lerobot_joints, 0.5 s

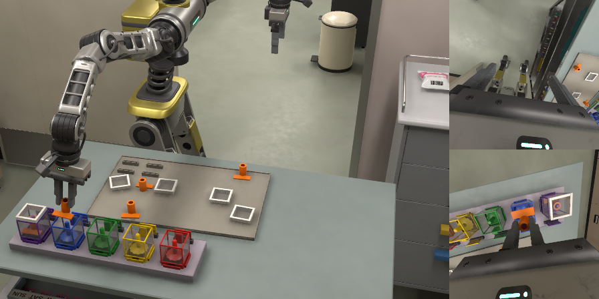R joints 26 118 -92 47 -34 67 9, 0 -794 161, -12 -10 -99, -99 -1 12, 21. L joints 121 3 -95 78 -59 94 -106, 400 -53 307, 0 0 -100, 0 -100 0, 110. Torso joints 459. Base. Camera 676 -1867 1123, -20 80 -56, 97 24 0
{"right_j1.pos": 26.5, "right_j2.pos": 117.6, "right_j3.pos": -92.0, "right_j4.pos": 47.3, "right_j5.pos": -34.2, "right_j6.pos": 67.1, "right_j7.pos": 9.5, "right_grip.pos": 19, "left_j1.pos": 121.2, "left_j2.pos": 3.1, "left_j3.pos": -94.7, "left_j4.pos": 77.7, "left_j5.pos": -59.0, "left_j6.pos": 94.0, "left_j7.pos": -105.6, "left_grip.pos": 100, "t1.pos": 458.6, "forward.pos": 0.0, "left.pos": 0.0, "turn_left.pos": 0.0}

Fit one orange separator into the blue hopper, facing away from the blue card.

{"right_j1.pos": 26.9, "right_j2.pos": 116.4, "right_j3.pos": -93.2, "right_j4.pos": 46.2, "right_j5.pos": -34.0, "right_j6.pos": 66.6, "right_j7.pos": 9.7, "right_grip.pos": 14, "left_j1.pos": 121.2, "left_j2.pos": 3.1, "left_j3.pos": -94.7, "left_j4.pos": 77.7, "left_j5.pos": -59.0, "left_j6.pos": 94.0, "left_j7.pos": -105.6, "left_grip.pos": 100, "t1.pos": 458.6, "forward.pos": 0.0, "left.pos": 0.0, "turn_left.pos": 0.0}
